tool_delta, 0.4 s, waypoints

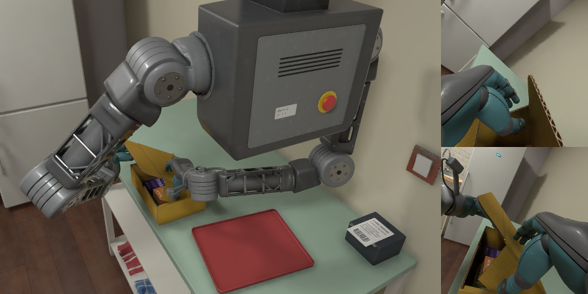R -116 734 950, -32 86 39, -25 -47 84, 80, tips 15 0 124, 21 95 125, 4 94 126, -13 95 122. L -250 731 1114, 76 12 64, 65 -8 -76, 29, tips 15 -25 124, 21 -69 125, 4 -69 126, -12 -69 121. Base. Camera 865, 2 53 85, 100 -5 0

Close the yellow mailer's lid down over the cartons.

R501498502504501498499t500500500i500498501m500500500r500500500 L522479431492492514565t500533500i500468500m500468500r500468500 B500500500
